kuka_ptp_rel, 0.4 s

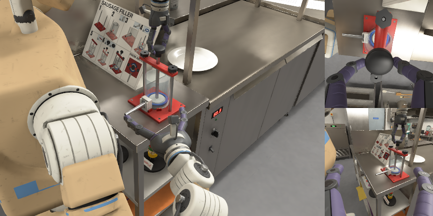R joints -4 48 -5 140 -45 14 146, 260 -92 278, 18 98 -7, 98 -18 -3, 126, tips 0 -74 146, 0 74 147. L joints 127 19 -132 82 -66 38 -7, 456 260 262, 0 0 -100, 91 42 0, 45, tips 0 32 146, 0 -30 146. Torso joints 629. Base. Camera -31 -616 778, 40 68 -62, 88 -48 4

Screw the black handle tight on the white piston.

R: PTP_REL {A1 -0.02, A2 -0.05, A3 -0.08, A4 -0.14, A5 -0.03, A6 0.03, A7 -0.17}
L: PTP_REL {A1 -0.65, A2 -0.02, A3 0.90, A4 -0.57, A5 -1.30, A6 -0.64, A7 -50.22}
L: GRIP(30.0)
